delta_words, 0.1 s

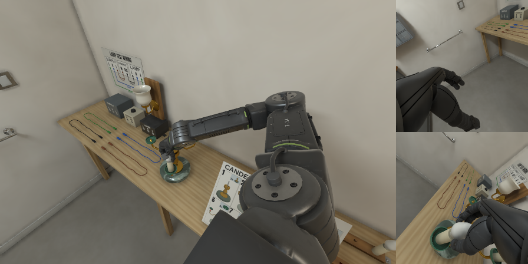R -117 532 448, 3 100 -1, -72 3 69, 28, tips 11 18 104, 20 59 106, 4 59 106, -8 34 48, -18 34 43. L -461 496 -111, 16 96 22, 80 0 -60, 65, tips 13 -1 104, 20 -78 106, 5 -78 105, -8 -34 55, -18 -33 50. Base. Head -53 41. Camera 1594, 0 66 75, 100 0 0

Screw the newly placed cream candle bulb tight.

R up 1 away 1 ccw 31 tipleft 1 open 9t500495500i500506500m500505500r500500502l500499501 L right 0 close 1t500500500i500501500m500500500r500500500l500500500 B500500500
